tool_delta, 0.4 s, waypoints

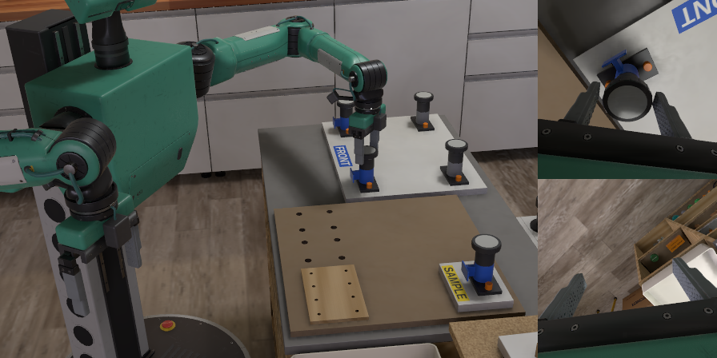R -261 612 830, 0 100 0, 46 0 89, 110. L 205 837 1633, 0 100 0, 57 0 82, 68. Base. Camera 942, -3 48 88, 100 5 0

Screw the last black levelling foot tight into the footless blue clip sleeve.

R500500500 L500500499500500406500 B500500500
